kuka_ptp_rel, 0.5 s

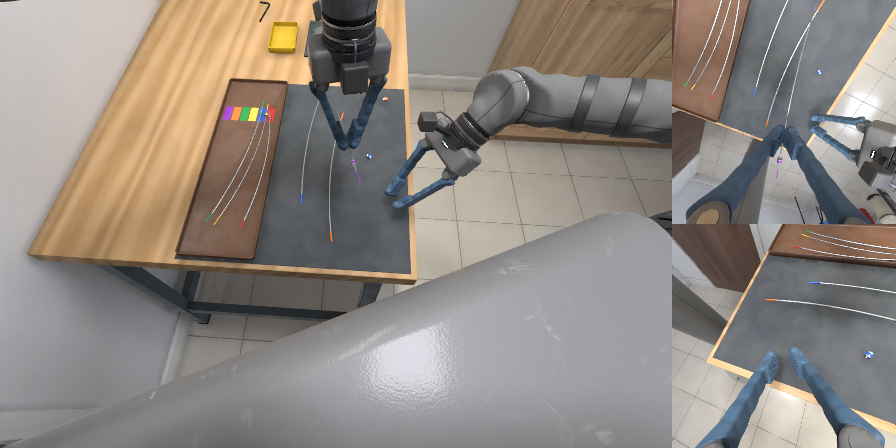R joints 38 79 -64 117 -88 62 -87, 370 -265 39, -2 63 -78, 100 1 -1, 18. L joints 109 -12 -108 78 -88 89 -135, 424 -175 187, -9 1 -100, -17 -98 0, 0. Camera 80 -23 605, 43 -17 -89, -36 -93 0

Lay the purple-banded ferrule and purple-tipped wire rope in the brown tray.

R: PTP_REL {A1 3.76, A2 -4.82, A3 0.00, A4 -7.22, A5 -1.02, A6 9.33, A7 -8.94}
L: PTP_REL {A1 -0.47, A2 3.63, A3 -0.34, A4 1.37, A5 -0.06, A6 -1.76, A7 19.53}
